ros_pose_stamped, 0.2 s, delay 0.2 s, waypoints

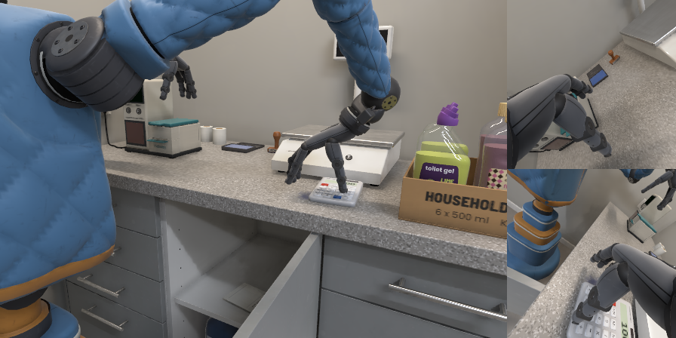R 415 -464 957, -5 3 -100, 0 100 3, 96, tips 17 -11 122, 29 106 123, 6 106 124, -18 104 121. L 511 -2 1125, 0 0 -100, -100 0 0, 96, tips 17 13 122, 29 -106 123, 6 -107 125, -18 -107 121. Camera -283 -700 1173, 84 47 -25, 49 -87 1
right_pose: {position: {x: 0.4148, y: -0.4644, z: 0.9565}, orientation: {x: 0.000, y: -1.000, z: -0.013, w: 0.024}}
right_gripper: {position: 0.0960}
right_thumb: {thumb_x: 0.0169, thumb_y: -0.0112, thumb_z: 0.1223}
right_index: {index_x: 0.0291, index_y: 0.1063, index_z: 0.1234}
right_middle: {middle_x: 0.0056, middle_y: 0.1058, middle_z: 0.1244}
right_ring: {ring_x: -0.0178, ring_y: 0.1045, ring_z: 0.1206}
left_pose: {position: {x: 0.5108, y: -0.0021, z: 1.1245}, orientation: {x: 0.707, y: -0.707, z: -0.001, w: 0.000}}
left_gripper: {position: 0.0960}
left_thumb: {thumb_x: 0.0169, thumb_y: 0.0126, thumb_z: 0.1220}
left_index: {index_x: 0.0291, index_y: -0.1060, index_z: 0.1235}
left_middle: {middle_x: 0.0056, middle_y: -0.1069, middle_z: 0.1246}
left_ring: {ring_x: -0.0180, ring_y: -0.1070, ring_z: 0.1210}

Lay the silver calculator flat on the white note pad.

right_pose: {position: {x: 0.4519, y: -0.4895, z: 0.9615}, orientation: {x: 0.040, y: -0.999, z: -0.013, w: 0.026}}
right_thumb: {thumb_x: 0.0169, thumb_y: -0.0222, thumb_z: 0.1163}
right_index: {index_x: 0.0295, index_y: 0.1150, index_z: 0.1187}
right_middle: {middle_x: 0.0056, middle_y: 0.1158, middle_z: 0.1200}
right_ring: {ring_x: -0.0184, ring_y: 0.1152, ring_z: 0.1162}
left_pose: {position: {x: 0.5104, y: -0.0018, z: 1.1247}, orientation: {x: 0.707, y: -0.707, z: -0.001, w: 0.000}}
